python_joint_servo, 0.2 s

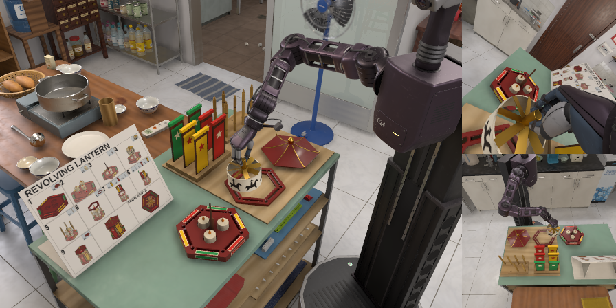R joints 62 76 -86 119 47 -44 44, 447 -261 185, 0 0 -100, 97 26 0, 7, tips 13 29 104, 22 52 106, 6 46 104, -8 35 47, -18 35 43. Torso joints 782. Base. Camera 894 700 1049, -30 -72 -62, -92 39 0
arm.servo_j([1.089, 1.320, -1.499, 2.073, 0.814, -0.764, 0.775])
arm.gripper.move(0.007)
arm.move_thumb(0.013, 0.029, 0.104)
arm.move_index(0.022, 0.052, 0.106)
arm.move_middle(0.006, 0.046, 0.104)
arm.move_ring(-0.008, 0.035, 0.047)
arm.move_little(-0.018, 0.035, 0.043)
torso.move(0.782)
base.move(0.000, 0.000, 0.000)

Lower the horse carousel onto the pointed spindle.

arm.servo_j([1.195, 1.221, -1.443, 2.017, 0.948, -0.892, 0.711])
arm.gripper.move(0.000)
arm.move_thumb(0.015, 0.050, 0.096)
arm.move_index(0.018, 0.037, 0.100)
arm.move_middle(0.004, 0.039, 0.100)
arm.move_ring(-0.008, 0.035, 0.048)
arm.move_little(-0.018, 0.034, 0.044)
